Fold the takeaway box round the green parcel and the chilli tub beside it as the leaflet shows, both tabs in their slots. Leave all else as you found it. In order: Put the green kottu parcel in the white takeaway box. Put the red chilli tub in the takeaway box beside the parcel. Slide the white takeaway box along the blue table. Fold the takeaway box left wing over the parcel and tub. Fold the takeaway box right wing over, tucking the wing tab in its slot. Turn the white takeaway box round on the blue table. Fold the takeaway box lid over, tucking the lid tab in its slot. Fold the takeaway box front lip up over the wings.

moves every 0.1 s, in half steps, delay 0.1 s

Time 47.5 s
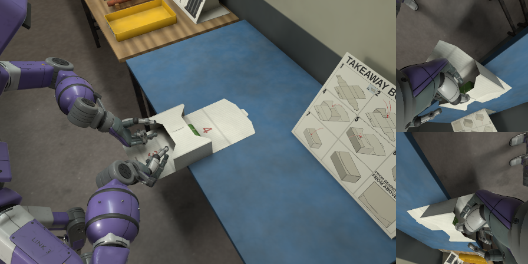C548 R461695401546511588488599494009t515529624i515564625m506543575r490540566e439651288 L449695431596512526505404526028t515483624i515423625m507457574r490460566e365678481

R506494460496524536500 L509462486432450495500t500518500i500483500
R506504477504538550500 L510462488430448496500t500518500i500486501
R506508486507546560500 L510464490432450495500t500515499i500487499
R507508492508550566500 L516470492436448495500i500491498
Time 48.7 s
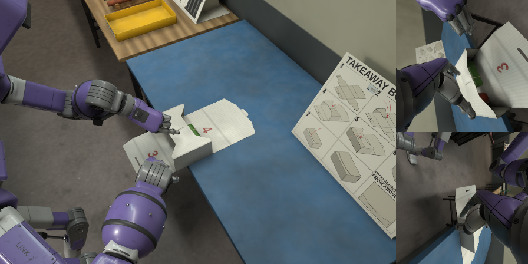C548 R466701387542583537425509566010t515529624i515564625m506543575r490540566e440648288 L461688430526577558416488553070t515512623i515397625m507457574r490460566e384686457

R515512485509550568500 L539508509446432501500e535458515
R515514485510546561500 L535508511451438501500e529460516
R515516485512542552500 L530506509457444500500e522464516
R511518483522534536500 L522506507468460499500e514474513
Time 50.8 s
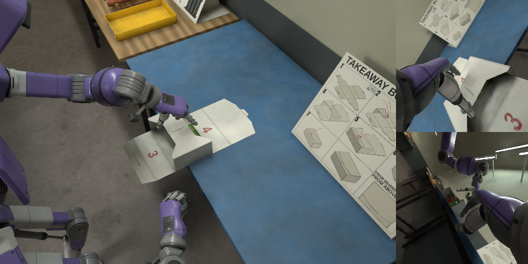C548 R473713375532555577468430563010t515529624i515564625m506543575r490540566e415674281 L470693431499598521400500495070t515512623i515397625m507457574r490460566e391676461

L498528501500522500500
L500524500500534500500
L501514502500544500500
L505504504501550497500
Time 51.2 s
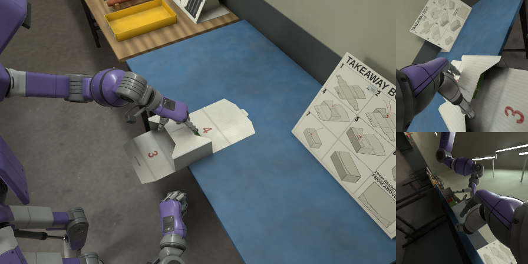C548 R473713375532555577468430563010t515529624i515564625m506543575r490540566e415674281 L470698431503598521402499518070t515512623i515397625m507457574r490460566e387677465

L510500510503556496500
L515500515504558498500
L521500518505562497500i501496499
L521500518504562495500
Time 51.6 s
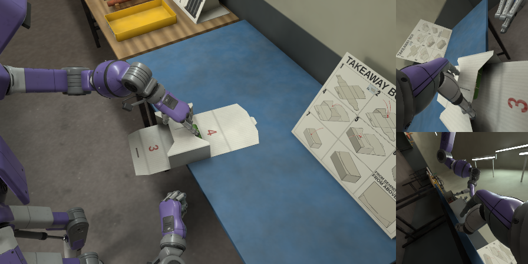C548 R473713375532555577468430563010t515529624i515564625m506543575r490540566e415674281 L473698434514597520418500558072t517513623i514396624m507457574r490460566e385673471

L518500517505564493500t498499500
L516500517505562493500i502498499
L513502516503564494500t497499500
L512502514503564494500
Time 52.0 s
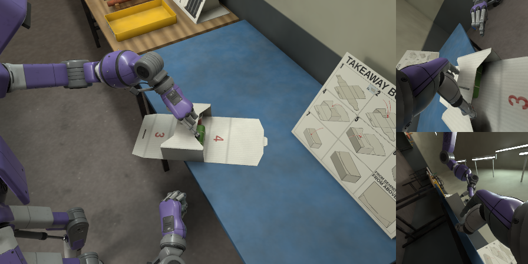C548 R473713375532555577468430563010t515529624i515564625m506543575r490540566e415674281 L477698438527595514453501588072t516513623i515394624m507457574r490460566e387668473

L511502512503564494500i501498500
L508500511503564494500
L506500511501564493500t498498501
L505502509501562493500
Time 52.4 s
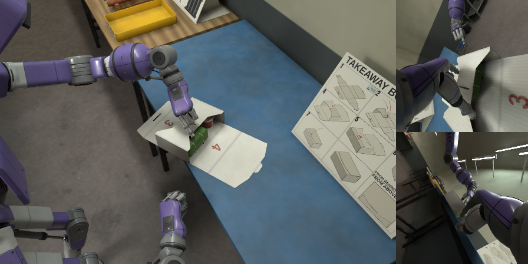C548 R473713375532555577468430564010t515529624i515564625m506543575r490540566e415674281 L480698440535594500497501600073t515513623i515392623m507457574r490460566e394663469

L504502507501558493500
L502500504502544495500i501501501
L501500502501526497500i501502501
L501500502501502497500i501503501
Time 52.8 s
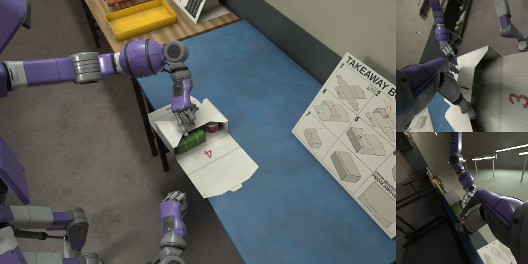C548 R473713375532555577468430564010t515529624i515564625m506543575r490540566e415674281 L480698440537592488529501596072t515512623i515393623m507457574r490460566e401657464

L500502500502482499500
L500502500500470500500i501502501
L499500498500470500500t501500500
L499500498500482500500t501501500i500498500
